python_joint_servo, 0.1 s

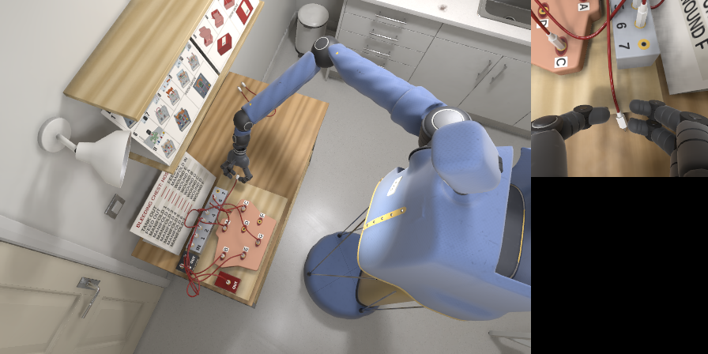R joints 73 37 -104 90 -47 1 150, 766 -99 863, 1 40 -92, 99 -16 -5, 26, tips 0 -25 158, 15 23 160, -15 23 160. Torso joints 916. Base. Camera 389 439 2438, 14 -35 -93, -93 -37 0
arm.servo_j([1.280, 0.643, -1.822, 1.569, -0.816, 0.011, 2.614])
arm.gripper.move(0.026)
arm.move_thumb(0.000, -0.025, 0.158)
arm.move_index(0.015, 0.023, 0.160)
arm.move_middle(-0.015, 0.023, 0.160)
torso.move(0.916)
base.move(0.000, 0.000, 0.000)

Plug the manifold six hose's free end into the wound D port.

arm.servo_j([1.275, 0.647, -1.823, 1.553, -0.806, 0.042, 2.576])
arm.move_index(0.015, 0.024, 0.160)
